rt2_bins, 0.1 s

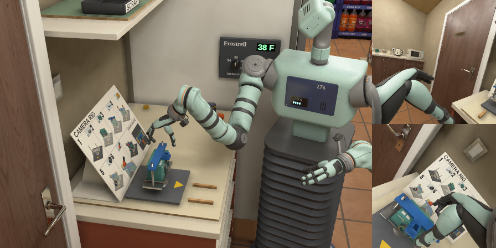R 503 -402 198, -2 -1 -100, 31 -95 0, 68, tips 13 -5 104, 17 84 106, 3 68 102. L 434 88 183, 26 -86 -45, -95 -16 -25, 81, tips 13 10 103, 18 -89 104, 3 -89 105. Base. Camera 1554 294 952, -76 -43 -48, -49 87 -1

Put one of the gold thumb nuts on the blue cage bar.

0 128 128 128 128 128 128 66 128 127 128 128 128 128 128 126 122 128 128 128 128 128 128 0 128 128 128 128 128 128 128 128 128 128 128 128
